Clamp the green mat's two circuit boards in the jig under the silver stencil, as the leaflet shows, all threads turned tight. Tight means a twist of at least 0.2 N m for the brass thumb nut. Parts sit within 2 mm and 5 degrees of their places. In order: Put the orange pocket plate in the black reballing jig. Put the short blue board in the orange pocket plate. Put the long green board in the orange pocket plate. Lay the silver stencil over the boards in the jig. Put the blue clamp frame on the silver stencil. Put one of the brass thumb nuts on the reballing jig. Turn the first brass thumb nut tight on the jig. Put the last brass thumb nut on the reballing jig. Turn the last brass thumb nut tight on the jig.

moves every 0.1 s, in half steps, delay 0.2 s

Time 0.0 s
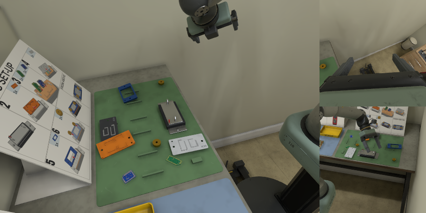C542 R543566408541563566590462480110e595485350

hold
R500504500
R500516500e500516500
R500532500e500534500
R500544500e500542500
R500552500e494542501
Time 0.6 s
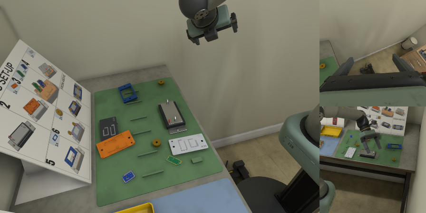C542 R543569408541563566590462480110e595486350

R500548500e496540501
R500538500e500538500
R500534500e502538500
R500538500e500540500
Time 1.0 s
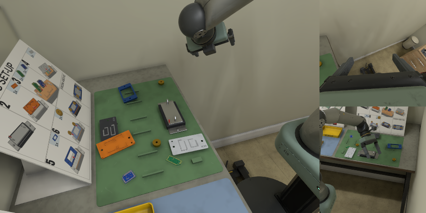C542 R543580408541563566590462480110e594495350

R500540500e500540500
R500538500e502540500
R500532500e504540499
R500518500e506530499
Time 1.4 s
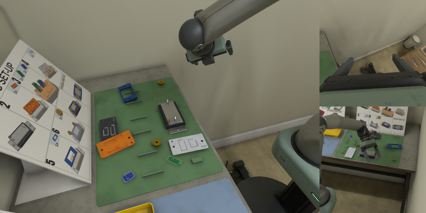C542 R543588408541563566590462480110e594504350

hold
hold
R500502500
hold
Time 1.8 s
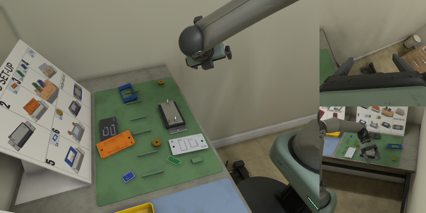C542 R543591408541563566590462480110e595510350

hold
R493502495497506507500
R486504488494514513494
R474508478490528526500
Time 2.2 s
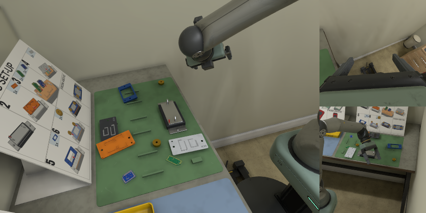C542 R542592407541564565591463480110e595510350

R462510470489540540494
R456510467491546544500
R456510467491550544495
R455512465491554542500
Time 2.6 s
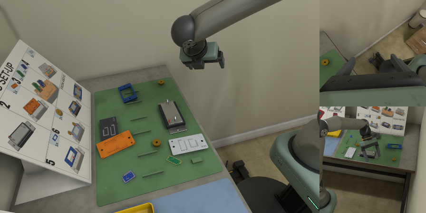C542 R536593402538578550590483459100e594511351

R457510465491556540496
R454512465488558537500
R455510465488560535495
R455512465487564533500
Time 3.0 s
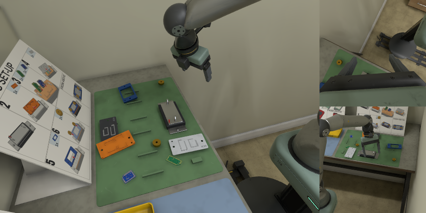C542 R526596394528591530567504426091e591512352

R455512465487564531496
R454512465484566527500
R455510463484568525495
R455510465482570523500
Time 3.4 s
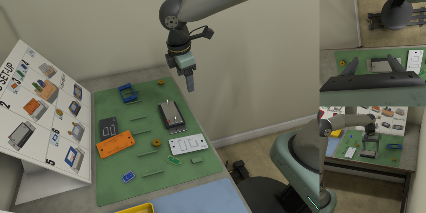C542 R515598386515598510521507403082e589513353

R455508465481570519496
R455504465479570518500
R455498463478572516496
R455494465476572512500
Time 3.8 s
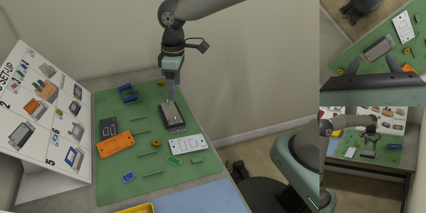C542 R505600378499600492467492406073e587513354

R453494463473572511500
R453496463473574509500
R455496463471576507500
R455500463469574507500
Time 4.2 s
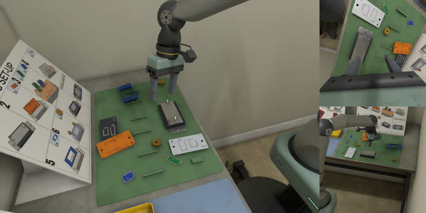C542 R495599370481596479424472442069e586513353

R453502463466574506500
R453508463464576502500
R453512463464576500500
R453518463462576500500
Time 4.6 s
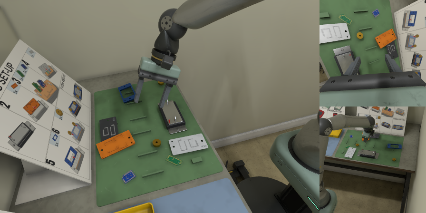C542 R484599362463589472408462501069e586513352

R453526463459576499500
R455532463459574499500
R457534465460568501500
R469528475470550503500
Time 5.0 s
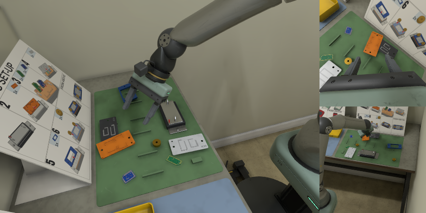C542 R474604353447581473427473563069e583514350

R481518485482530503500
R492508491492514503500
R498502498498504502500
hold
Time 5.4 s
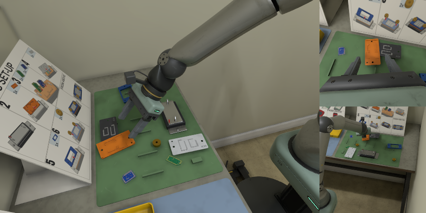C542 R468610348438575477453488587069e579516348

hold
R495506497
R489516496
R481528493e476514512
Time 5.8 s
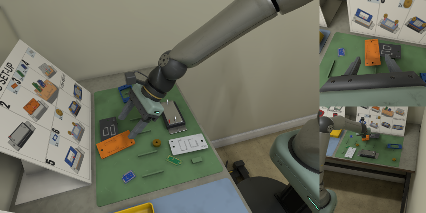C542 R468610348437574477454488588069e579516348

R476536492
R479536494
R485534492
R491528497
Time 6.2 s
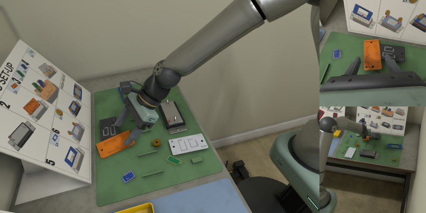C542 R463616347437574477453488588069e574519350

R498520498
R500510500
R500504500
hold
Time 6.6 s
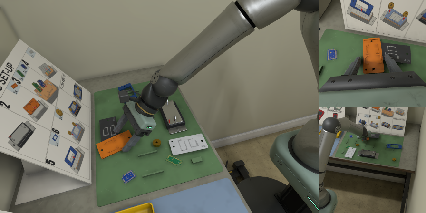C542 R462622346437574477454488588069e569522352

hold
hold
R500500500500500500480
hold
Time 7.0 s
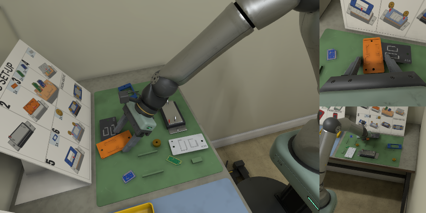C542 R462622346437574477453487588069e569522353

hold
hold
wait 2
R500496500
R500488500
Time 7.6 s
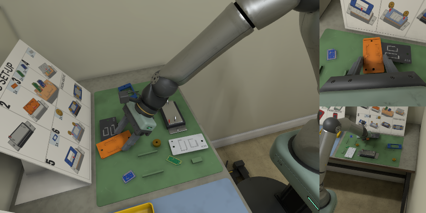C542 R462622346437574477453487588057e569522353

R502470500500502500500
R504454501498506500500
R516442509496520503500
R529438517495536507500
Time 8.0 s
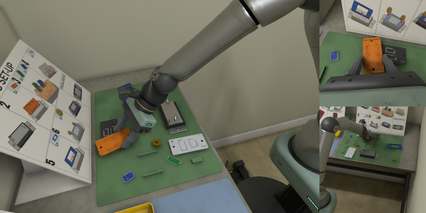C542 R462617346437574478455488588057e571521351

R540446522492548514500
R543460523492552514500
R534478521495540509500e546484521
R522490510497526507500e526492536
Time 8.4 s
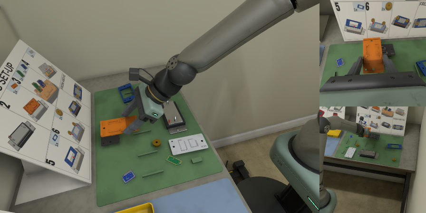C542 R469605350427568494483491598057e584514347

R516496513499522506500
R515492506499518506500
R514492508499518506500
R520494511499524506500
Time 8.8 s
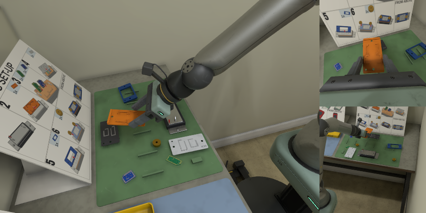C542 R474602353424564509505492600057e591511351

R531494517499536508500
R540492522499548508500
R545496525499554504500
R545504525496556501500
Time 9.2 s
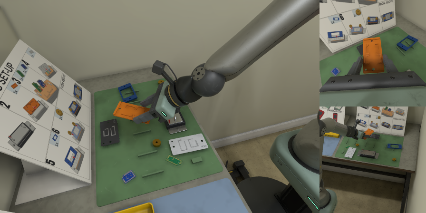C542 R480601356424560526528494596057e595510348

R545510525495554497500
R545514525493554493500
R543518525488554492500
R543522525486554492500
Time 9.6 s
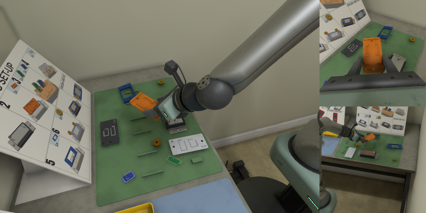C542 R490601362441561553565497576057e595510346

R543524525486556492500
R543526523487552494500
R536526518489542498500e474512515
R525522514492530499500
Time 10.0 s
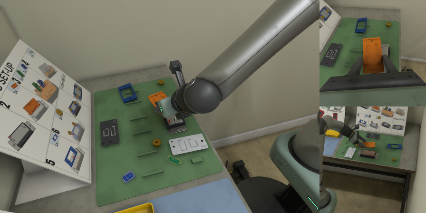C542 R500606367470570565590499543057e589512346

R512518508496516499500
R503510504500506500500
R500504500
hold
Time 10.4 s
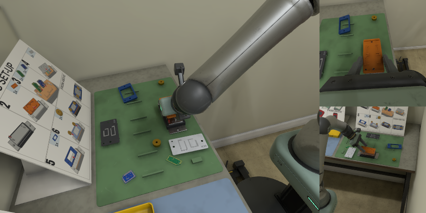C542 R504611370483573566597500525050e585514349

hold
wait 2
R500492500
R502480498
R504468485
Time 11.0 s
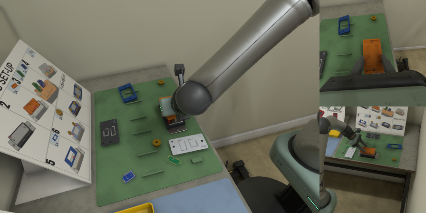C542 R504611370483573567597500525049e584514349

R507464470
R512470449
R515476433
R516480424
